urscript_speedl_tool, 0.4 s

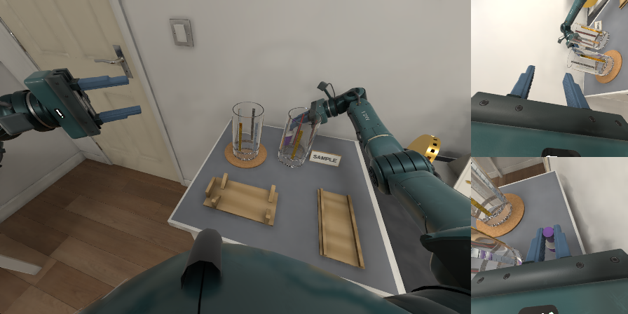R 237 376 585, -77 57 29, 35 -1 94, 16. L -214 150 320, 91 1 41, 0 100 -2, 50. Base. Head -8 45. Camera 464, 0 71 71, 100 0 0

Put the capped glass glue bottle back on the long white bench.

speedl(in_tool([-0.006, 0.000, 0.004, 0.00, 0.00, 0.00]), a=5) # right
rq_move(255) # right
speedl(in_tool([0.000, 0.000, 0.000, 0.00, 0.00, 0.00]), a=5) # left
rq_move(140) # left
set_base([0.000, 0.000, 0.000])
set_head([0.00, 0.00])
